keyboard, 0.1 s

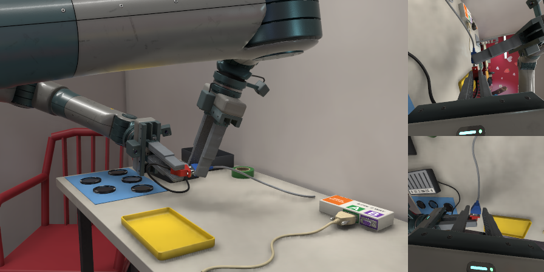R -13 213 843, -34 94 10, 32 21 -92, 39. L -58 221 832, 56 21 -80, 10 -98 -19, 15. Camera 1082, 0 17 98, 100 0 0

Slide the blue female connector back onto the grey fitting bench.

R> f2 i1 l2 L> x14
